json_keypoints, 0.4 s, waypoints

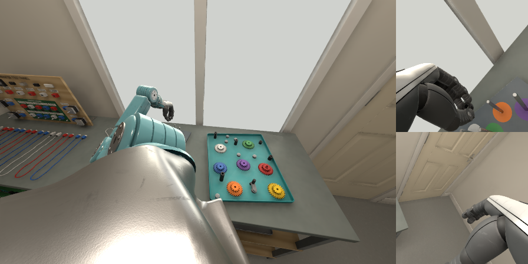R 459 -111 506, 0 0 -100, 100 0 0, 96, tips 15 -12 123, 21 106 124, 4 106 125. L 135 726 126, 0 -1 -100, -61 -79 1, 9, tips 16 -36 123, 24 -60 125, 6 -60 125. Base. Head 71 42. Camera 93 79 577, 24 71 -66, 95 -32 0
{"right": {"points": [459.3, -111.3, 625.6, 401.2, -111.2, 505.7, 517.2, -111.2, 505.6], "thumb": [15.0, -12.0, 123.1], "index": [21.2, 105.6, 124.3], "middle": [4.0, 106.3, 125.3]}, "left": {"points": [134.5, 727.4, 246.3, 125.8, 714.8, 126.4, 143.5, 737.9, 126.2], "thumb": [15.5, -35.7, 123.2], "index": [23.7, -60.2, 125.1], "middle": [5.9, -59.6, 124.7]}, "base": [0.0, 0.0, 0.000], "head": [1.243, 0.727]}

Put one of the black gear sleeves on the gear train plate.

{"right": {"points": [459.4, -111.1, 625.6, 401.2, -111.1, 505.7, 517.2, -111.1, 505.6]}, "left": {"points": [45.1, 796.2, 234.5, 39.2, 787.6, 114.5, 51.2, 804.0, 114.5], "thumb": [16.3, -47.6, 119.0], "index": [22.5, -53.8, 123.2], "middle": [6.4, -53.8, 122.1]}, "base": [0.0, -0.1, 0.000]}
